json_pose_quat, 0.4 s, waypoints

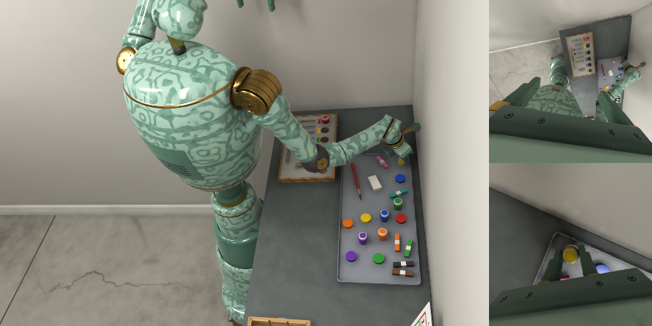R 393 -517 41, 29 -15 -95, -50 -87 -1, 30. L 345 -48 637, 0 0 -100, 0 -100 0, 110. Base. Camera -741 -918 1390, 48 51 -72, 53 -82 -23
{"right": {"position": [0.393, -0.517, 0.041], "rotation": [0.038, 0.952, -0.256, 0.160], "gripper": 0.030}, "left": {"position": [0.345, -0.048, 0.637], "rotation": [0.000, 1.000, 0.000, -0.001], "gripper": 0.110}, "base": [0.000, 0.000, 0.000]}

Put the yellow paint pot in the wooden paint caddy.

{"right": {"position": [0.396, -0.502, 0.083], "rotation": [0.035, 0.957, -0.240, 0.161], "gripper": 0.022}}
